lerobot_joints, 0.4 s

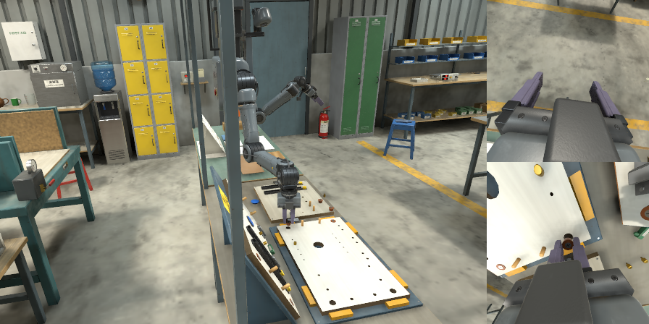R joints 1 13 72 84 23 -97 8, 136 -701 64, 0 0 -100, -97 23 0, 22. L joints 24 5 -3 108 13 -88 -10, 640 277 355, 69 7 -72, 2 -100 -7, 94. Torso joints 565. Base. Camera -220 -1851 821, 14 92 -37, 99 -16 -4
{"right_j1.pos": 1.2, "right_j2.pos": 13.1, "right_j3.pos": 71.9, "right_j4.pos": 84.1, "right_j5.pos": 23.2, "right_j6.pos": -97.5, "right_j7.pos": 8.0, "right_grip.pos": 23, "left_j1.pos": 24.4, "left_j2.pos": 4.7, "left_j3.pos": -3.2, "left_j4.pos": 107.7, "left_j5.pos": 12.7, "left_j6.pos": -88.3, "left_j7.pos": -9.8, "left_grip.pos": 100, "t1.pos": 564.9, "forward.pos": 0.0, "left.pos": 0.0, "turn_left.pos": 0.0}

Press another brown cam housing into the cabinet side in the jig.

{"right_j1.pos": 1.4, "right_j2.pos": 12.9, "right_j3.pos": 72.1, "right_j4.pos": 83.7, "right_j5.pos": 23.2, "right_j6.pos": -96.7, "right_j7.pos": 7.9, "right_grip.pos": 0, "left_j1.pos": 24.4, "left_j2.pos": 4.7, "left_j3.pos": -3.2, "left_j4.pos": 107.7, "left_j5.pos": 12.7, "left_j6.pos": -88.3, "left_j7.pos": -9.8, "left_grip.pos": 100, "t1.pos": 564.9, "forward.pos": 0.0, "left.pos": 0.1, "turn_left.pos": 0.0}
